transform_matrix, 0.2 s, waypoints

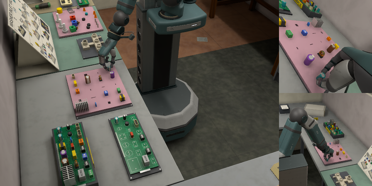R 315 -432 36, 10 4 -99, 34 -94 0, 5, tips 16 32 124, 16 61 125, 7 43 74. Base. Camera 1462 -667 909, -70 24 -67, 33 95 0
matrix: 0.934 0.342 0.102 0.315 0.341 -0.940 0.036 -0.432 0.108 0.001 -0.994 0.036; gripper: 0.005; thumb: 0.016 0.032 0.124; index: 0.016 0.061 0.125; middle: 0.007 0.043 0.074
base: 0.000 0.000 0.000

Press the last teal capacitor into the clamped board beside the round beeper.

matrix: 0.934 0.342 0.102 0.315 0.340 -0.940 0.036 -0.432 0.108 0.001 -0.994 0.036; gripper: 0.002; thumb: 0.016 0.034 0.124; index: 0.016 0.058 0.125; middle: 0.006 0.043 0.073
